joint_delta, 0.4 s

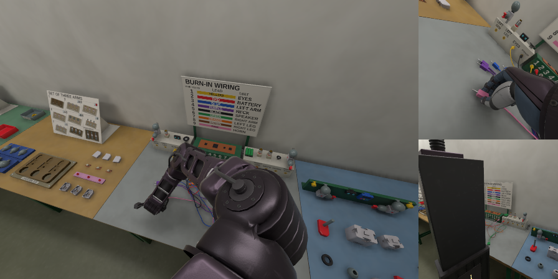R joints 54 29 -118 69 -154 62 -32, 465 -238 17, 9 5 -99, 50 -87 0, 7, tips 12 31 104, 20 49 106, 5 51 105, -8 33 52, -17 33 47. Torso joints 830. Base. Head -60 46. Camera 91 -72 792, 35 -60 -72, -87 -50 0

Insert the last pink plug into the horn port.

R603591504715528614484493t503515495i499492497m500493497r500500497l500500498 B500500500 E501500
